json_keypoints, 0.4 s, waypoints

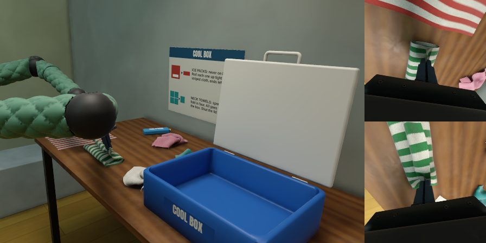R 600 -341 77, 27 -5 -96, 95 -15 27, 2. L 628 -163 75, 27 -4 -96, 95 -15 28, 2. Camera -76 -1317 525, 74 61 -27, 64 -77 3
{"right": {"points": [567.5, -334.6, 192.3, 589.1, -338.9, 73.8, 610.0, -342.2, 79.8]}, "left": {"points": [595.6, -158.7, 190.7, 639.0, -164.9, 78.5, 617.8, -161.6, 72.3]}}

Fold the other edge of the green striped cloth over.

{"right": {"points": [539.1, -330.1, 180.9, 564.1, -334.5, 63.2, 583.0, -337.6, 69.0]}, "left": {"points": [566.8, -153.7, 179.7, 611.6, -160.6, 68.2, 592.8, -157.7, 62.2]}}
